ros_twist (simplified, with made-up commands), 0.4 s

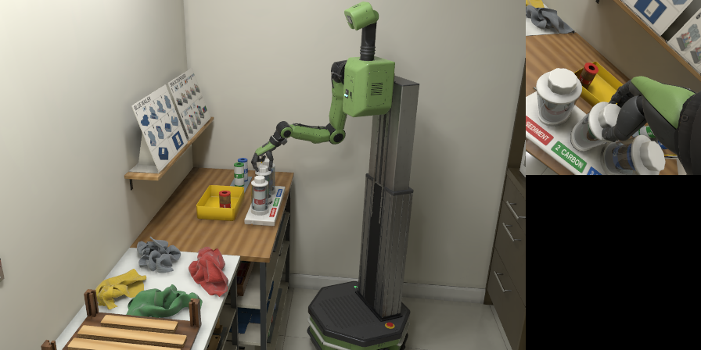R 448 -253 210, 0 0 -100, 95 -32 0, 44, tips 15 16 124, 24 74 125, 6 75 126, -10 40 66. Base. Camera 1221 2078 1141, -29 -88 -37, -95 32 -1

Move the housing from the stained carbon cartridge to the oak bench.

twist: {linear: {x: -0.002, y: 0.000, z: 0.010}, angular: {x: 0.00, y: 0.00, z: 0.00}}
gripper: {position: 0.026}
thumb: {thumb_x: 0.007, thumb_y: 0.088, thumb_z: -0.027}
index: {index_x: -0.005, index_y: -0.033, index_z: -0.009}
middle: {middle_x: 0.000, middle_y: -0.017, middle_z: -0.012}
ring: {ring_x: 0.000, ring_y: 0.000, ring_z: -0.006}
cmd_vel: {linear: {x: 0.000, y: 0.000}, angular: {z: 0.000}}
